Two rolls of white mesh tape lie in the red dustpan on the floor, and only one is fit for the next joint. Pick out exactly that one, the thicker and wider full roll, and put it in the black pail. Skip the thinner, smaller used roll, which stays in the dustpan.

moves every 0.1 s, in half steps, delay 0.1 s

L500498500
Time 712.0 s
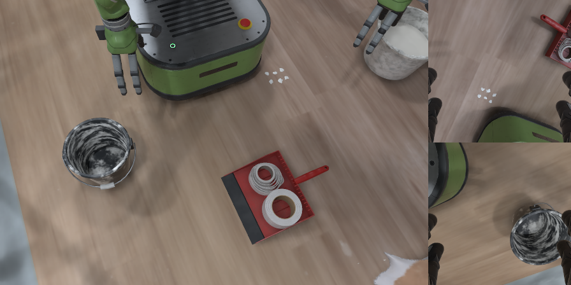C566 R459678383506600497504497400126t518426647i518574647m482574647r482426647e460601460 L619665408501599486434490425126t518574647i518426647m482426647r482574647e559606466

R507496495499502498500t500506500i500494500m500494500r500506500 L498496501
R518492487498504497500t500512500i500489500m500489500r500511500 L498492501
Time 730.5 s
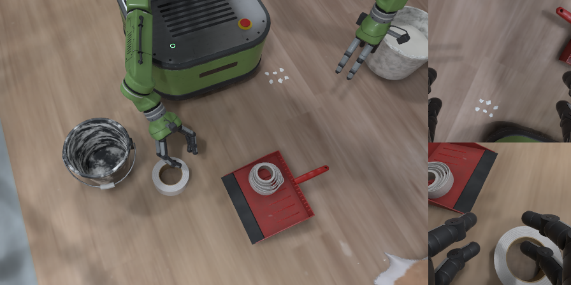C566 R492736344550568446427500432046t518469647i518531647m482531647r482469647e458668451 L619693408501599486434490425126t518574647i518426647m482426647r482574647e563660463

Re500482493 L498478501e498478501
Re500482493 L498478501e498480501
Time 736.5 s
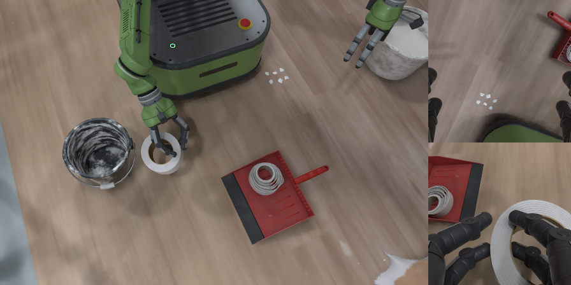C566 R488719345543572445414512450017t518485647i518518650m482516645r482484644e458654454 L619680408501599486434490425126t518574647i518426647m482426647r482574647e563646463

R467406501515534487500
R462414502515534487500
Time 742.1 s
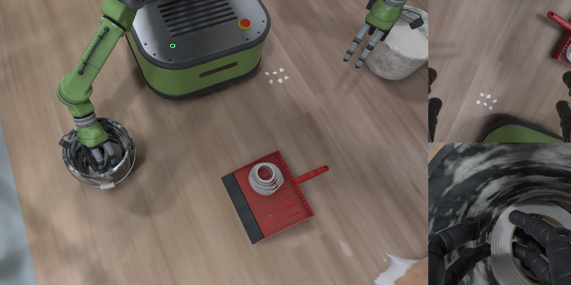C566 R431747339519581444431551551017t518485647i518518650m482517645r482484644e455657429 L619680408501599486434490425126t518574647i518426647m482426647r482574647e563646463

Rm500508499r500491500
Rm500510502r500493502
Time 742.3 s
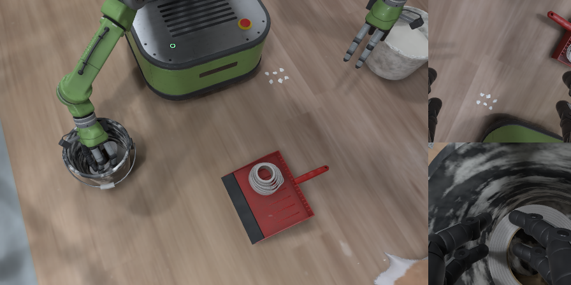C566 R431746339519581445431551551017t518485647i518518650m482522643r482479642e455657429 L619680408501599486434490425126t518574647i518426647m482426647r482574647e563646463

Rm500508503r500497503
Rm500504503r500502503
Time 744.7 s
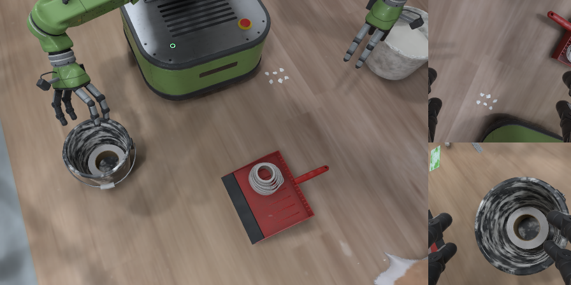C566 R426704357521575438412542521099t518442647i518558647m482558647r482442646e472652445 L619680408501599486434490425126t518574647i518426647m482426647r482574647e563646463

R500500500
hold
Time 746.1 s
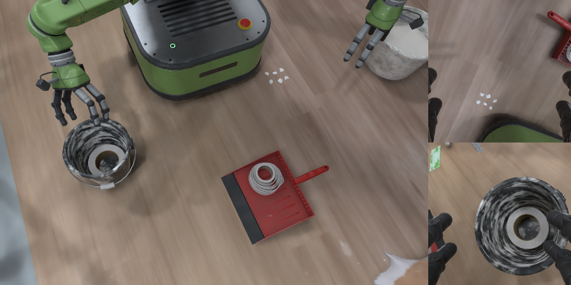C566 R426704357521575438412542521099t518442647i518558647m482558647r482442646e472652445 L619680408501599486434490425126t518574647i518426647m482426647r482574647e563646463

done
